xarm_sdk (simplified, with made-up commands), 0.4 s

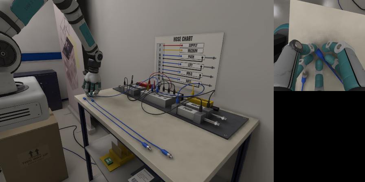R 449 343 20, -16 14 -98, 73 -65 -21, 27, tips 0 -22 146, 21 -7 147, 12 17 146, -13 17 147, -21 -6 146. Base. Camera 130 -552 324, 59 75 -30, 79 -62 -1
arm.set_servo_cartesian([449.1, 342.7, 19.7, -167.9, 0.2, 48.0])
arm.set_gripper_position(147)
arm.move_thumb(0.0, -21.9, 146.1)
arm.move_index(20.9, -6.7, 146.9)
arm.move_middle(12.5, 17.2, 146.5)
arm.move_ring(-13.2, 17.5, 146.9)
arm.move_little(-21.1, -6.5, 146.5)
base.move(0.0, 0.0, 0.0)

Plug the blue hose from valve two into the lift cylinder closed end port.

arm.set_servo_cartesian([444.3, 346.4, 17.1, -168.1, 0.2, 48.0])
arm.set_gripper_position(133)
arm.move_thumb(0.0, -20.9, 146.7)
arm.move_index(18.9, -5.7, 146.9)
arm.move_middle(11.5, 16.2, 146.5)
arm.move_ring(-11.2, 15.5, 147.0)
arm.move_little(-20.8, -6.4, 146.3)
base.move(0.1, 0.0, 0.0)
